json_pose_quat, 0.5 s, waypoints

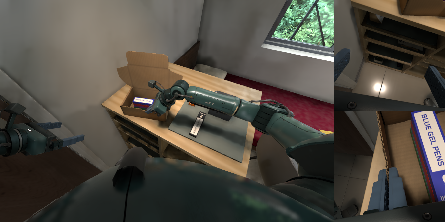R 509 -12 68, 26 62 -74, 92 -39 0, 3. L 409 278 144, 56 -43 -71, -61 -79 0, 110. Base. Head -12 50. Camera 105 -16 540, 63 -13 -77, -21 -98 0
{"right": {"position": [0.509, -0.012, 0.068], "rotation": [0.198, -0.779, -0.515, -0.299], "gripper": 0.003}, "left": {"position": [0.409, 0.278, 0.144], "rotation": [0.124, 0.874, -0.299, 0.362], "gripper": 0.110}, "base": [0.000, 0.000, 0.000], "head": [-0.208, 0.874]}

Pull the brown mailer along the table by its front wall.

{"right": {"position": [0.505, -0.014, 0.068], "rotation": [0.203, -0.770, -0.529, -0.295]}, "left": {"rotation": [0.125, 0.874, -0.300, 0.362]}}
